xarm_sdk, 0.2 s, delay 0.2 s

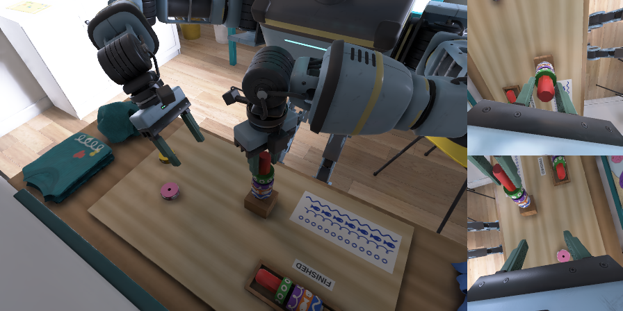R 560 -120 999, 0 49 -87, 100 0 0, 72. L 500 36 985, -1 0 -100, -92 39 1, 39. Base. Camera 818 192 1416, -53 -39 -75, -55 84 -4
right.set_servo_cartesian([560.0, -120.5, 998.9, -179.8, -29.6, 90.0])
right.set_gripper_position(556)
left.set_servo_cartesian([499.7, 36.4, 984.8, 179.5, -0.4, -112.8])
left.set_gripper_position(304)
base.move(0.0, 0.0, 0.0)

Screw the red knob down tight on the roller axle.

right.set_servo_cartesian([560.0, -120.4, 999.4, -179.8, -29.6, 90.0])
left.set_servo_cartesian([499.8, 36.0, 985.7, 179.3, 0.2, -60.2])
base.move(0.0, -0.2, 0.0)
